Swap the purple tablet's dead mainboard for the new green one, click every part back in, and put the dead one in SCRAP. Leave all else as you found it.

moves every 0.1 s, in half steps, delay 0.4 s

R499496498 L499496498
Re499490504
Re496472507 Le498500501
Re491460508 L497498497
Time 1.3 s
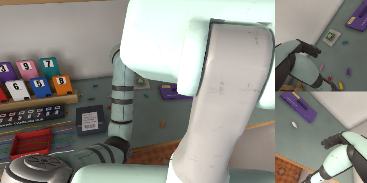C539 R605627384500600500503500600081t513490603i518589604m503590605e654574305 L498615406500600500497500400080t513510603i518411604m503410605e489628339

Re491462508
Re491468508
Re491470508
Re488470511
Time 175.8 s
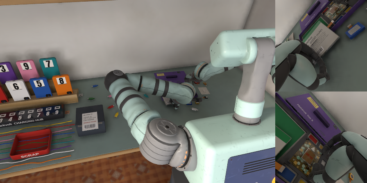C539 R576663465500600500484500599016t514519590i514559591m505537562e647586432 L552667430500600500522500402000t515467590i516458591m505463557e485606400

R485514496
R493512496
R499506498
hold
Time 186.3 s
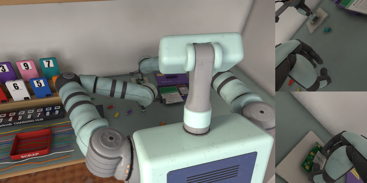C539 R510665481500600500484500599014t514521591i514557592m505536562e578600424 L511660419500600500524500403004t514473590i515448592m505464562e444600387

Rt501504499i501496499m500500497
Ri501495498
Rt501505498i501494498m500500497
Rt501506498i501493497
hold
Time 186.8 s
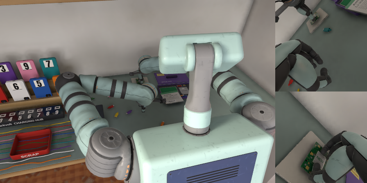C539 R510665481500600500485500599013t514521591i515557592m505536561e578600424 L511660419500600500524500403004t514473590i515448592m505464562e444600387

R501496498t500507498i501492497m500500498
R501494498
R503488497t500509497i501491496m500500498
R503484497
R503480497t501510496i502489496m500500498
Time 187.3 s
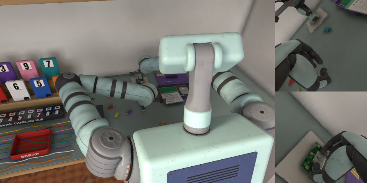C539 R510665481500600500484500599013t514521591i515557592m505536557e578600424 L511660419500600500524500403004t514473590i515448592m505464562e444600387

R503476497
R512478489
R526484474m500501498
R541490458
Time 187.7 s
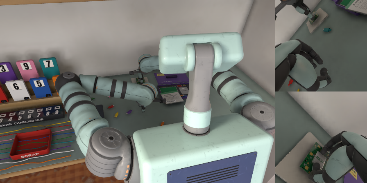C539 R510662481500600500484500599013t514521591i514556592m505536555e579598424 L511660419500600500524500403004t514473590i515448592m505464562e444600387

R556494443e562466503
R564496435e566466500
R565498433498498499500e568470496
R562498437
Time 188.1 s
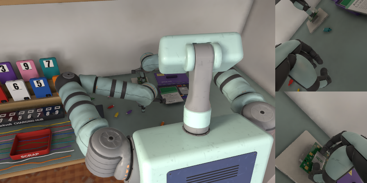C539 R516659474500600501484499599014t514520591i515556592m505537553e586593425 L511660419500600500524500403004t514473590i515448592m505464562e444600387

R558496442
R544502454498500499500
R527510470
R515510485
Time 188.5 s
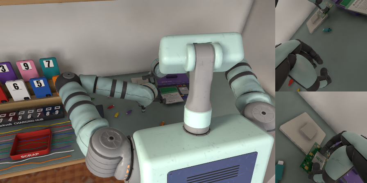C539 R528659463500600501483499599014t514520591i515556592m505537553e600586425 L511660419500600500524500403004t514473590i515448592m505464562e444600387

R504504493
hold
hold
hold
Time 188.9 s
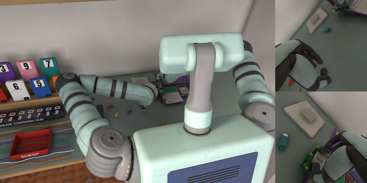C539 R535661456500600500483500599014t514520591i515556592m505537553e607585424 L511660419500600500524500403004t514473590i515448592m505464562e444600387

B500496500
B500485500
B499470500
B499457499
B499448499
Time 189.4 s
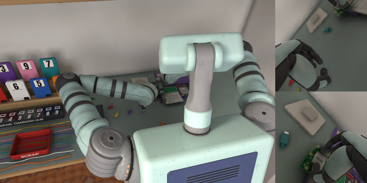C539 R535661456500600500483500599014t514520591i515556592m505537553e607585424 L511660419500600500524500403004t514473590i515448592m505464562e445600387

B499445499
B499449499
B499458499
B499470499
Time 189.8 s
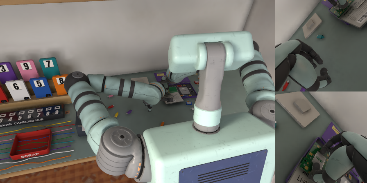C539 R549661459500600500484500599014t514520591i515556592m505537553e625585428 L525660422500600500524500403004t514473590i515448592m505464562e462600391

B499485500
hold
hold
hold
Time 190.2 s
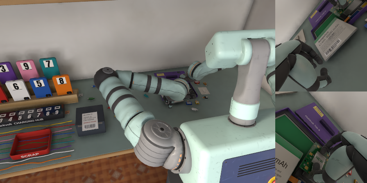C539 R571661464499600500484500599014t514520591i515556592m505537553e643585432 L547660427500600499524500403004t514473590i515448592m505464562e480600395

hold
hold
hold
hold
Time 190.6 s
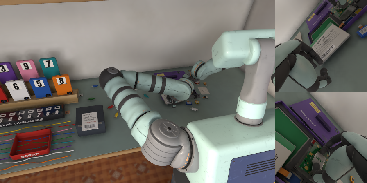C539 R571661464500600500484500599014t514520591i515556592m505537553e643585432 L547660427500600500524500403004t514473590i515448592m505464562e481600395

hold
R501504498498502499500
R500510500496502499500
R500514500496502499500
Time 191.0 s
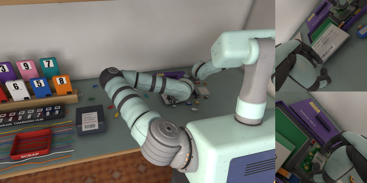C539 R572661464500600500484500599014t514520591i515556592m505537553e644585432 L548660428500600500523500403004t514473590i515448592m505464562e481600395

R500516500496504499500
R500512500
R501508498
R501504498
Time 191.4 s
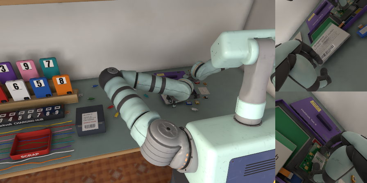C539 R572663464500600498485502599014t514520591i515556592m505537553e643586432 L548660427500600500523500403004t514473590i515448592m505464562e481600395

R501504498
R501504498
R501504498
R501504496498500499500
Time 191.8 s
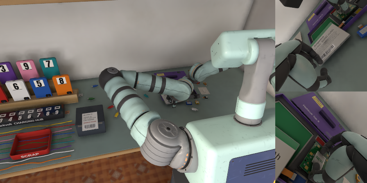C539 R572666464501600496486504599014t514521591i515556593m505537553e642588433 L548660427500600500524500403004t514473590i515448592m505464562e481600395

R501502496
hold
hold
R501498496t500506498i500495498
